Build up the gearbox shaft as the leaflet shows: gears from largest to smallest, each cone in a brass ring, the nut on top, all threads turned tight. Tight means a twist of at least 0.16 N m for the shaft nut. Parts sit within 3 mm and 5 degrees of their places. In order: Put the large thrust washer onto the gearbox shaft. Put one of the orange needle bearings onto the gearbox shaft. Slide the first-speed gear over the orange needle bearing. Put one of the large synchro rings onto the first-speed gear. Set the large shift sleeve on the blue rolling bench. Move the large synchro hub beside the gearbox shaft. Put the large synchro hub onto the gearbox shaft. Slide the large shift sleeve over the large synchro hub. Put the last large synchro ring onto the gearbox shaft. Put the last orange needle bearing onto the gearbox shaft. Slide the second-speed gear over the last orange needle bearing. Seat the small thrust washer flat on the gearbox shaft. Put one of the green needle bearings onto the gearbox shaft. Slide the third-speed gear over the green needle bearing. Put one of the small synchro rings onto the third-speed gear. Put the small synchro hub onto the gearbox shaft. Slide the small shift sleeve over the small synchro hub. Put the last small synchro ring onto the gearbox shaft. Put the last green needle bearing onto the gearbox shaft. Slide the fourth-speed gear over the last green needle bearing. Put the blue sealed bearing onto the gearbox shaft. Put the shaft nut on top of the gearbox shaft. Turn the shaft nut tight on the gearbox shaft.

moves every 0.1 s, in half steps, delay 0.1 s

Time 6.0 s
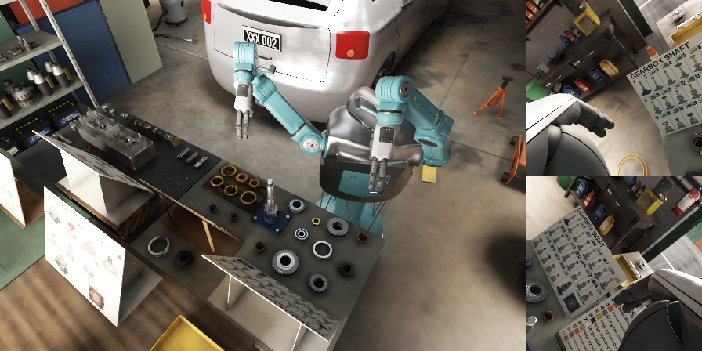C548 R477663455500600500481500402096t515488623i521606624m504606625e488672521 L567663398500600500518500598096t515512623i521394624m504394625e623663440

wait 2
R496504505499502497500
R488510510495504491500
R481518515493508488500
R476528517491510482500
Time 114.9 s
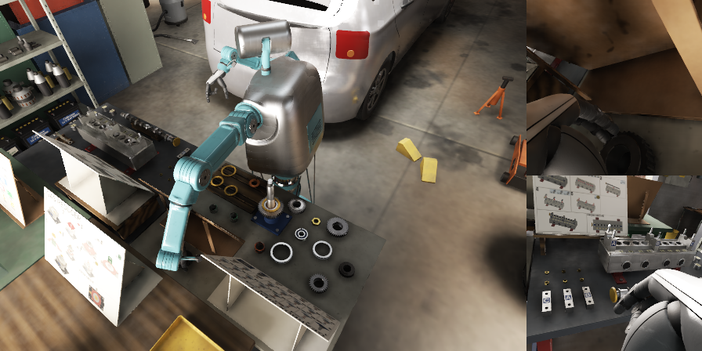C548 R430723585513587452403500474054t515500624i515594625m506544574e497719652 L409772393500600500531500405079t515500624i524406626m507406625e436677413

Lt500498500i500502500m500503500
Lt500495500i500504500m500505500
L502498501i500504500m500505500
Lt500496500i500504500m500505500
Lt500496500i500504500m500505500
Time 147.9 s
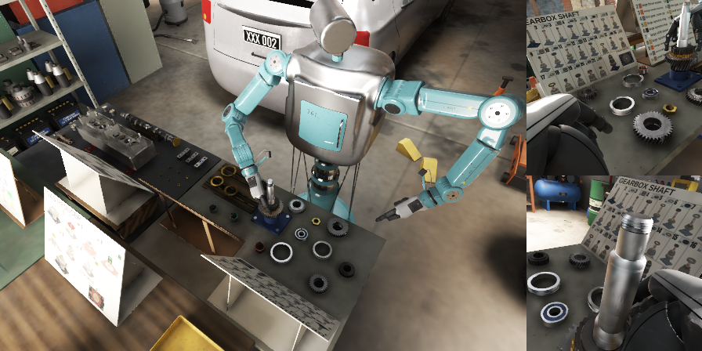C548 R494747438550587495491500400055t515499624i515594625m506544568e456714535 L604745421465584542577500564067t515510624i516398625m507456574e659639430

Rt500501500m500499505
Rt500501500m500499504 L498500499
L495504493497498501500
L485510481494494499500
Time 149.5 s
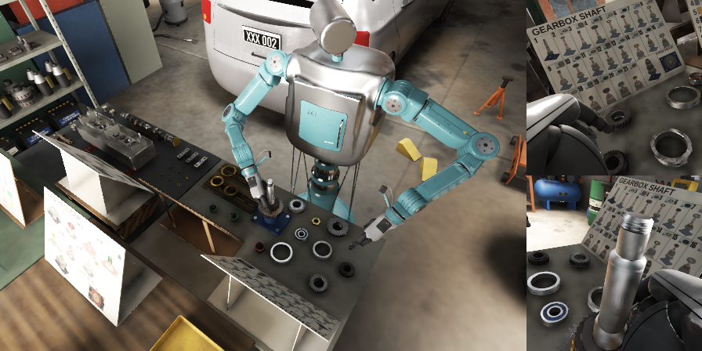C548 R494747438550587495491500400053t515501624i515593625m506543574e456714535 L570745396465590525564503577067t515510624i516398625m507456574e665682437

L451454518514518507500e461570503
L461456521512520508500e462560501
L468462520509518509500e466548501
L478470518505514507500e472534502
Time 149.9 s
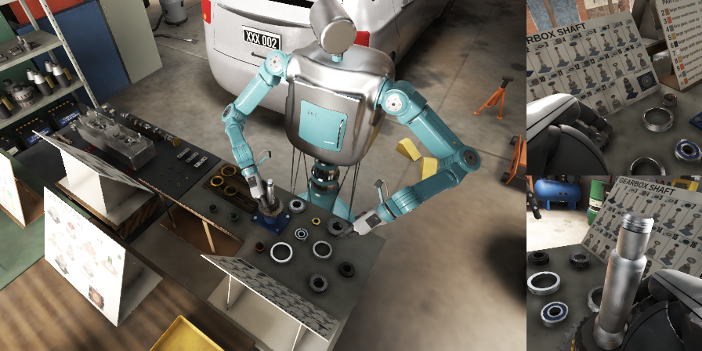C548 R494747438550587495491500400053t515501624i515593625m506543574e456714535 L560734400465585539574500567067t515510624i516398625m507456574e655700438

L488482512505510504500e482520500
L495490506e489508499
hold
L500500500
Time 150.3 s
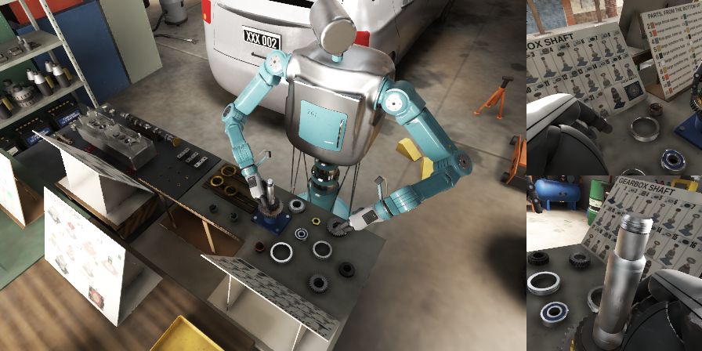C548 R494747438550587495491500400053t515501624i515593625m506543574e456714535 L558732402465584542577500564067t515510624i516398625m507456574e653702438

hold
hold
R486482502 L479514498500502500500
R469462505 L455528496500504500500
R441450507 L430542492500506500500
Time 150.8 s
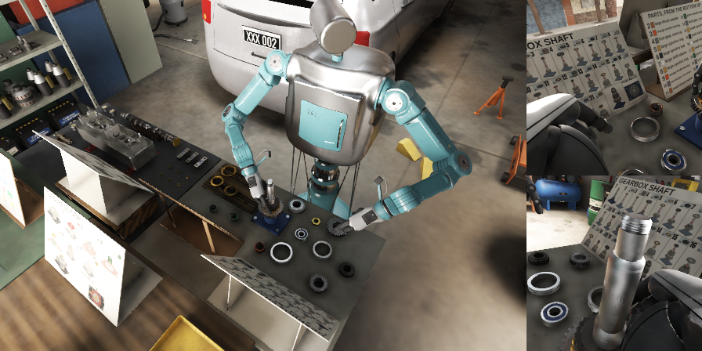C548 R493746438550587495491500400053t515501624i515593625m506543574e455713535 L557733402465584542577500564067t515510624i516398625m507456574e651703438

R423452516 L418550491500506500500
R418470540500494500500 L410554492500506500500
R422490564500488500500 L410554493500506500500
R431508582501486498500 L410554493498506499500
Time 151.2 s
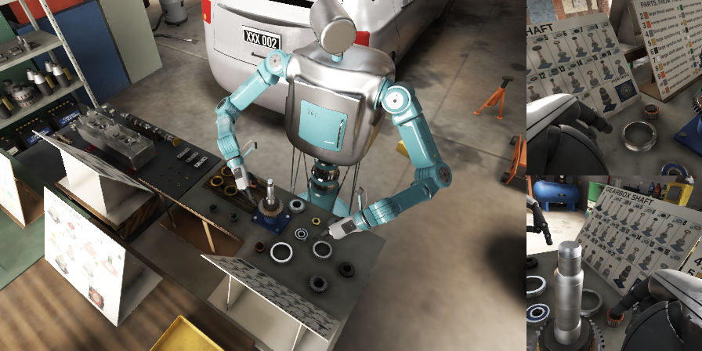C548 R479737442550587496492499400053t515501624i515593625m506543574e449707540 L541743400467583544580500560067t515510624i516398625m507456574e635712434

R436516589501484498500 L410556492498506499500
R441520593502482501500 L413554491497506501500
R441520593502482501500 L415552492497506501500
R442522592500484500500 L429544494498504499500
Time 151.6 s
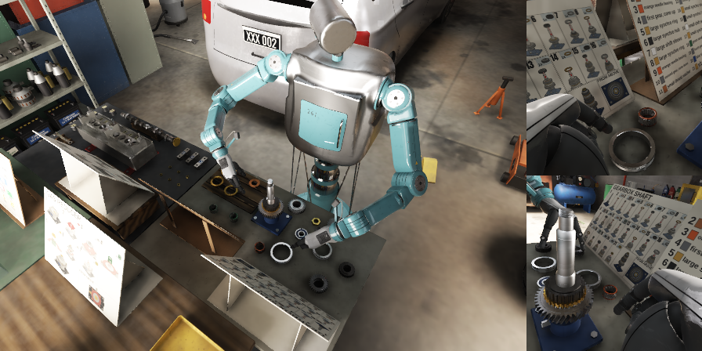C548 R465740460550587501504500400053t515501624i515593625m506543574e444702555 L523754399470584546583500556067t515510624i516398625m507456574e616716432

R443520588501484498500 L448532497500502500500
R452518575503486499500e493472541 L473518496
R466512557502490501500
R482508531500494500500 L498500499498500499500
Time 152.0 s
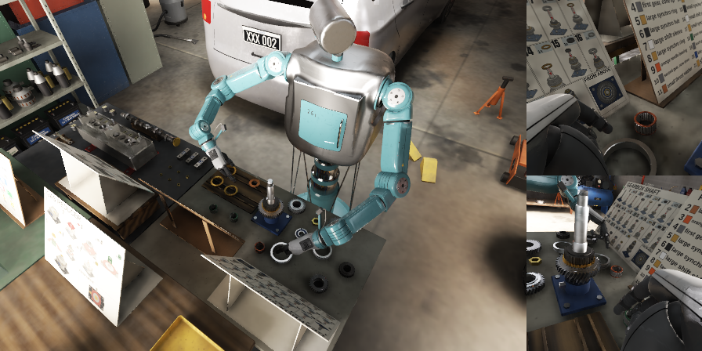C548 R453744478550587507514500401053t515501624i515593625m506543574e443696566 L511761398471584547584499554067t515510624i516398625m507456574e603716431

hold
L500500500
hold
hold
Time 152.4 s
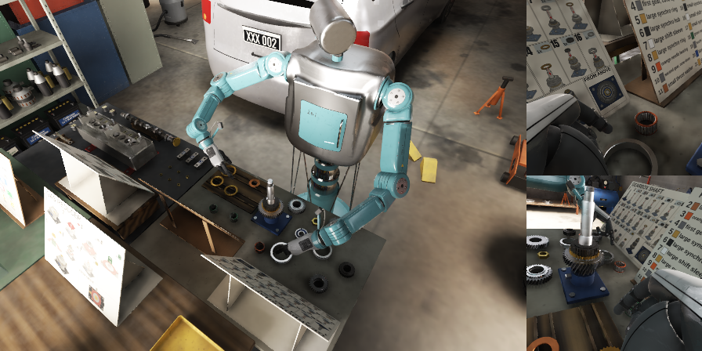C548 R451744482549587508517500401053t515501624i515593625m506543574e443694569 L511761398471584546584499553067t515510624i516398625m507456574e602716431

Rt500502500i500499500 L486514497
Rt500509501i500492501m500500499 L469528496499500502500
R498500499t500502500i500498500m500501500 L464538496
Rt500508500i500492500m500500498 L470540497
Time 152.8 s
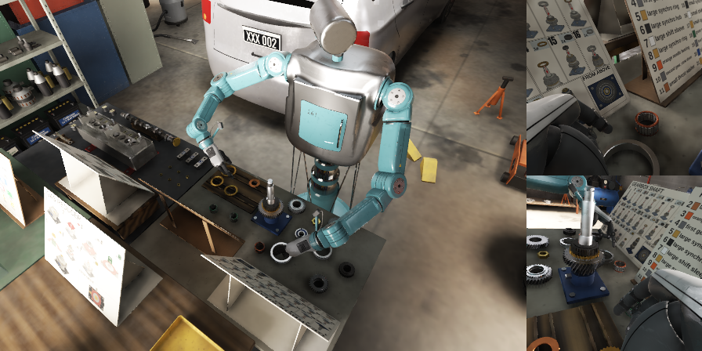C548 R451744482549587508517500401049t515503625i515590626m506543574e443695568 L508764397471584546585500553067t515510624i516398625m507456574e598716431

Rt500497499i500503499m500500501 L483542498
L494536499
L498522499
Rt500498500 L500508500
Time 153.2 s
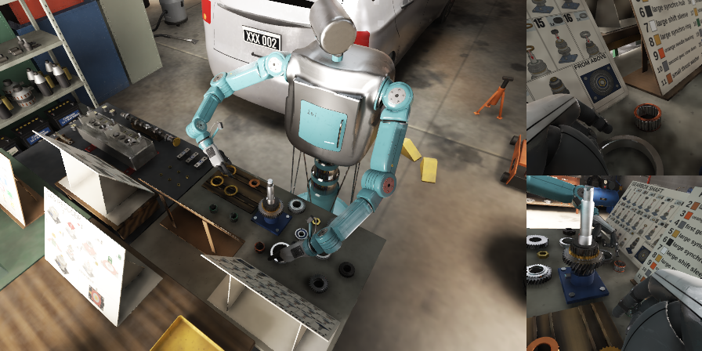C548 R451744482549587508517500401047t515505624i515589625m506543574e443695568 L504772397471584546585500553067t515510624i516398625m507456574e591715432

hold
hold
hold
Lt500493501i499508501
hold
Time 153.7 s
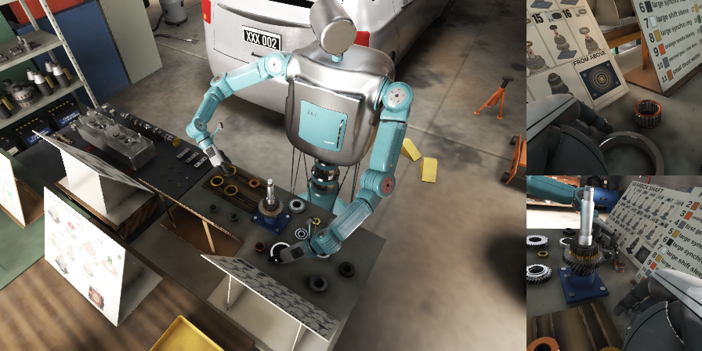C548 R451744482549587508517500401050t515503624i515591625m506543574e443695568 L504773397471584546584500554064t515508624i515400625m507456574e590715433

Lt500494500i500507500
Lt500496500i500505500
Lt500496500i500499500
Lt500495501i500506501
Lt500486501i501516501m500500497
Lt501478501i502526500
Lt501475500i502526499m500500497
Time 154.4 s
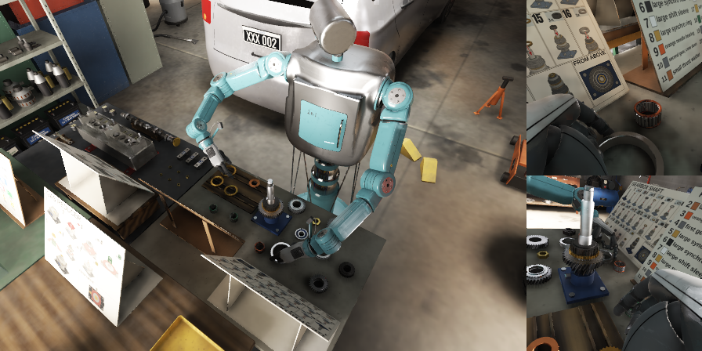C548 R451744482549587508517500401050t515503624i515591625m506543574e443695568 L504773397471584546584500554054t515501625i515407626m507456572e590716433

Lm500500497
Lt501474500i501525499m500500497
Lm500500497
Lm500500497
L500496500
L500478500m500500497
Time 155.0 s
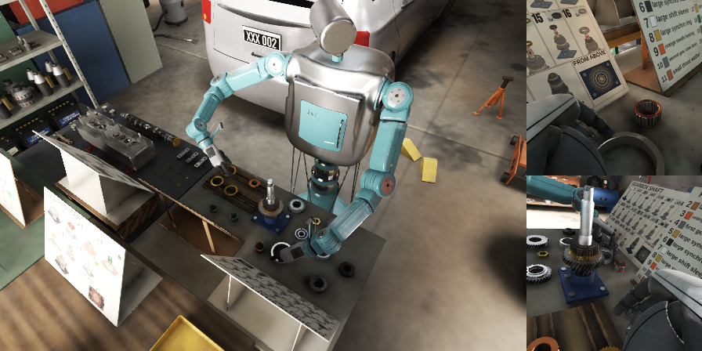C548 R451744482549587508517500401050t515503624i515591625m506543574e443695568 L504773397471584546584500554053t515501625i515408626m507456567e590716433

L499456502
L498440504
L497430510502500501500m500499498
L497416516502498501500
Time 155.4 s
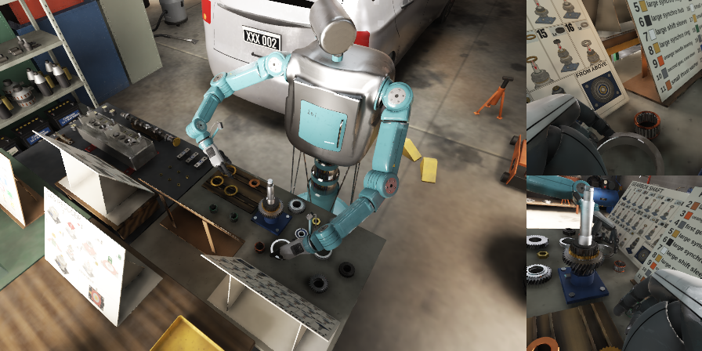C548 R451744482549587508517500401050t515503624i515591625m506543574e443695568 L504766397471584546584500554053t515501625i515408626m507456564e594716432

L495402524
L494396530
L494394530500498500500
L492394530
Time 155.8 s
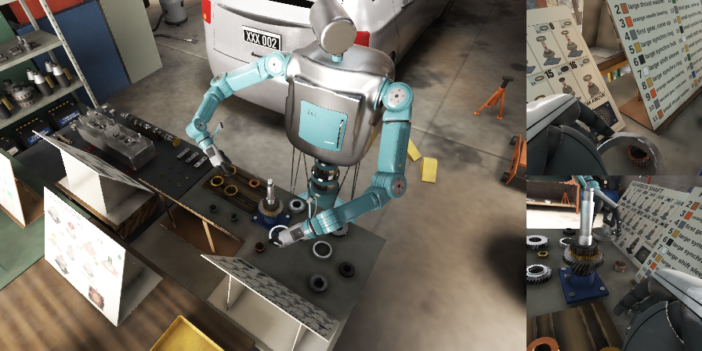C548 R451744482549587508517500401050t515503624i515591625m506543574e443695568 L503744403470584546584500555054t515501625i515408626m507455563e600714428

L492394530
L493394532
L493394532502498501500
L491398536t503474500
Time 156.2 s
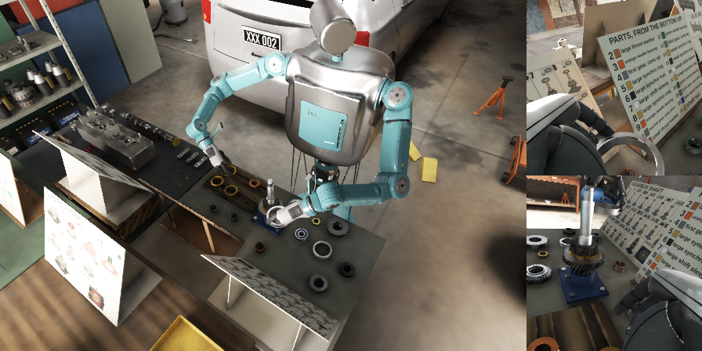C548 R451744482549587508517500401050t515503624i515591625m506543574e443695568 L501725408470584545583500555054t515501625i515408626m507455563e599710425

L489406546
L484430568501500498500
L480460586
L480488586500498500500
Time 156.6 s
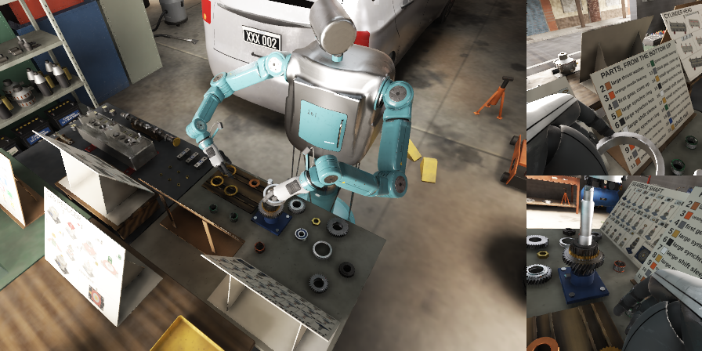C548 R451744482549587508517500401050t515503624i515591625m506543574e443695568 L499706418469584545582500557054t516501625i515408626m507455563e594706422

L484506574
L487516558
L490520542
L495514524
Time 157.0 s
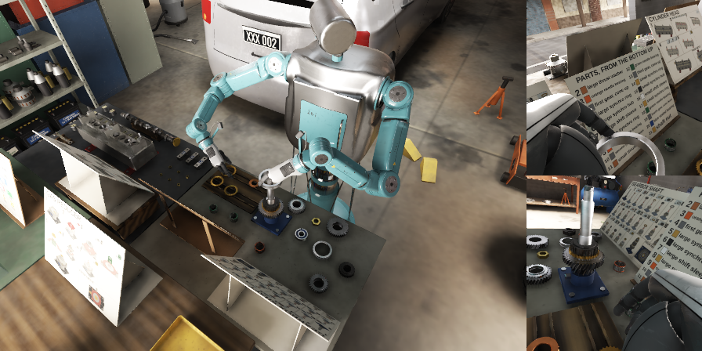C548 R451744482549587508517500401050t515503624i515591625m506543574e443695568 L495706434469584544582500558054t516501625i515408626m507455563e590709426

hold
hold
hold
L502516501
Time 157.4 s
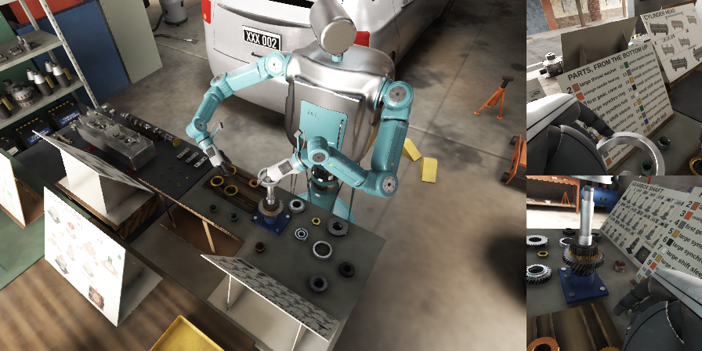C548 R451744482549587508517500401050t515503624i515591625m506543574e443695568 L494708437469584545582500557054t516501625i515408626m507455563e589710427

L504536500
L504560500
L503574499e531526518
L499582502e530526521
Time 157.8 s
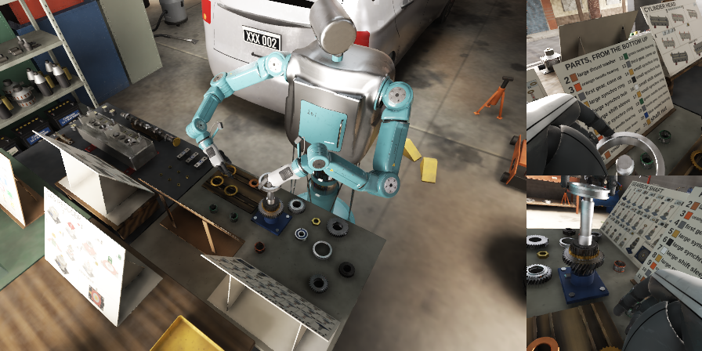C548 R451744482549587508517500401050t515503624i515591625m506543574e443695568 L495717437469584545582500557054t516501625i515408626m507455563e593713429

L500584500
L500584500
L500580500
L500562500
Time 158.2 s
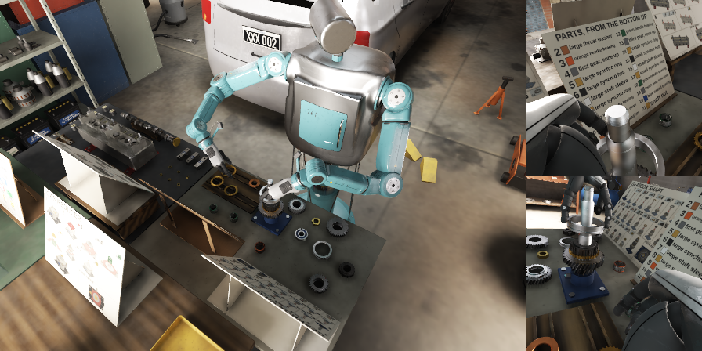C548 R451744482549587508517500401050t515503624i515591625m506543574e443694568 L495734437469584545582500557054t516501625i515408626m507455563e598719434

L502542501
L500528500
L500526500
L500522500t500474500
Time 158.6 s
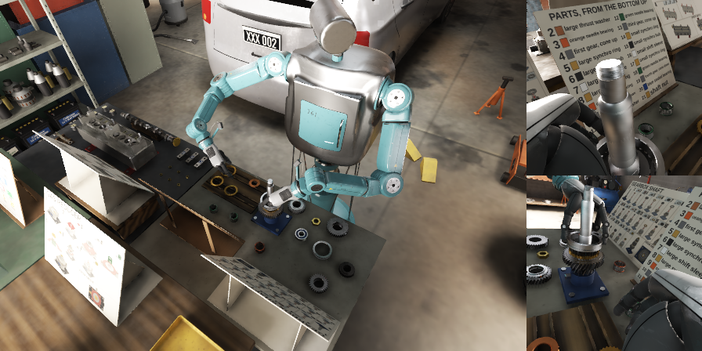C548 R451744482549587508517500401050t515503624i515591625m506543574e443694568 L495743437469584545582500557054t516501625i515408626m507455563e600721437

L500520500
L500512500
hold
hold
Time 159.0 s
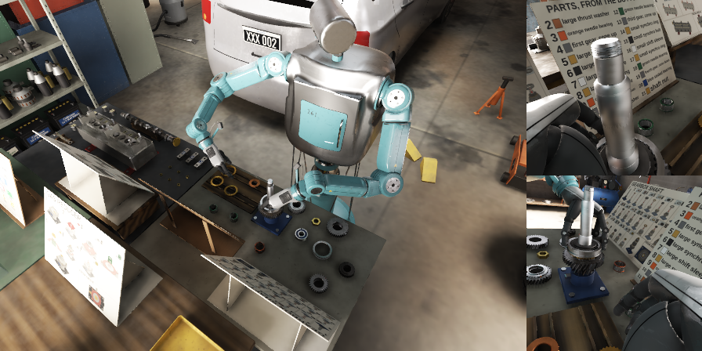C548 R451744482549587508517500401050t515503624i515591625m506543574e443694568 L495746437469584545582500557055t515501625i515407626m507455563e601722439

Lt500487501i500512501
L500500500t499500500i499500500
Lt500501500i500499500
Lt500502500i500499500
Lt500502500i500499500
Lt500502500i500498500
Lt500504500i500494500m500501504
Lt500503500m500502507
Lt500501500m500502507
Lm500500506
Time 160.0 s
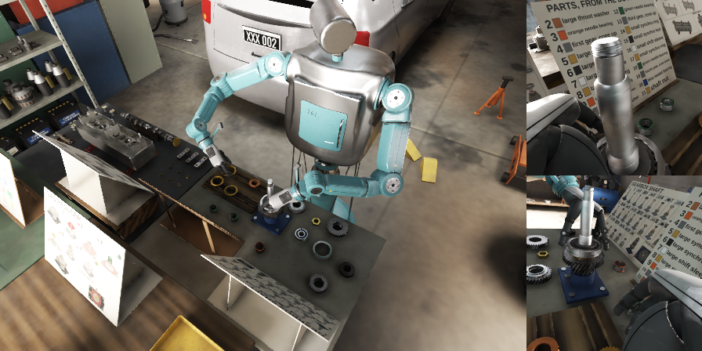C548 R451744482549587508517500401050t515503624i515591625m506543574e443694568 L495747437469584545582500557064t515507624i515400625m507457567e601722439

Lm500499504
R497502505500496500500 L504490495m500499503
R492508516500488500500 L509476487
R484514528500478500500 L519462469
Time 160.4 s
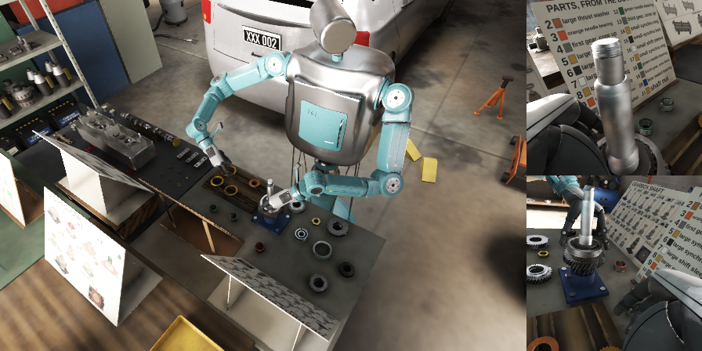C548 R451745483549587509519500402050t515503624i515591625m506543574e443695568 L495745436469584545582500557064t515507625i515399625m507457573e601722438

R477518538502470501500 L533456451
R474520543502464501500 L541462435500498500500
R473522545500464500500 L544476424498494499500
R475522546500464500500 L542496418499488497500
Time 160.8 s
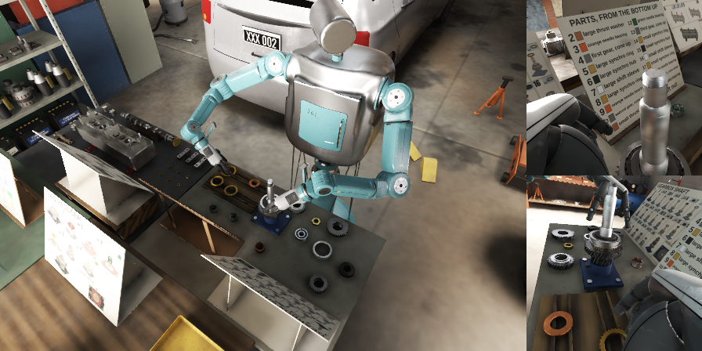C548 R446748490546587518537500407050t515503624i515591625m506543574e443696565 L501738428468584544582500558064t515507625i515399625m507456574e605718433

R475522546500464500500 L540514415497484496500
R475522546502464501500 L538526414497482496500
R475522546502464501500 L535530415497480496500
R478518540502468501500 L533528425496482498500
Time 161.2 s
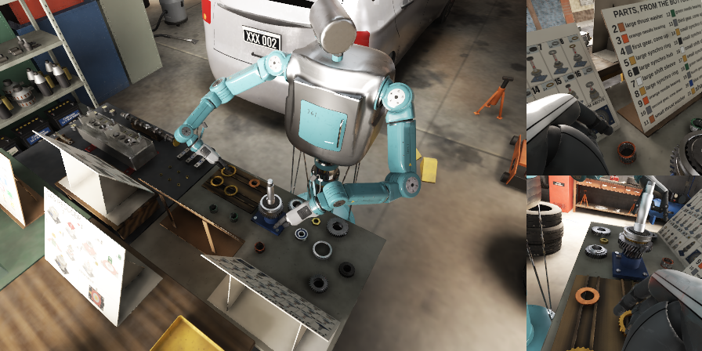C548 R441753500540587529559500419050t515503624i515591625m506543574e442697561 L510740410466585540575500566064t515507625i515399625m507456574e612715430

R482514531502474501500 L525522441496486498500
R489510519500484500500 L516514463496490498500
R494504508 L506506483
R498502504502498501500
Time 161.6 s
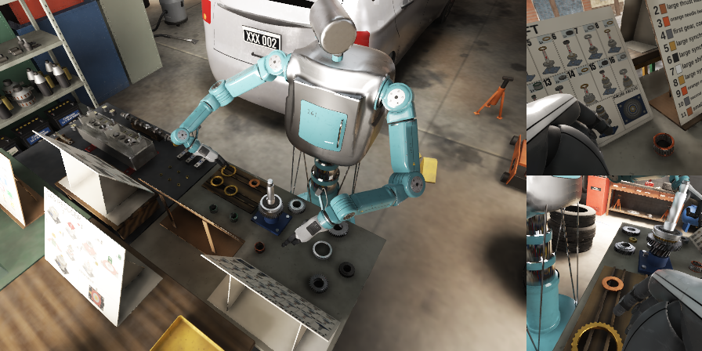C548 R437756507534587536573500432050t515503624i515591625m506543574e442697557 L515744397463586534568500573064t515507625i515399625m507456574e614714429

hold
hold
hold
hold
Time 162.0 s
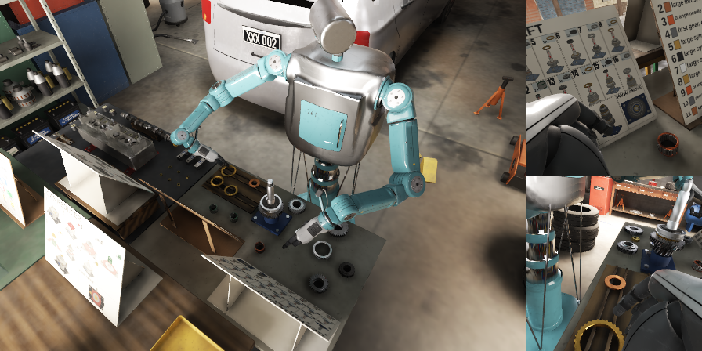C548 R436756507533587537574501432050t515503624i515591625m506543574e442697556 L515744397463587534567500574064t515507625i515399625m507456574e615714429

R517514493 Lt500495500i500504500
R530528488 Lt500489500i500510500
R536540486 Lt500489500i500511500
R528542489498500499500 Lt500490500i500510500
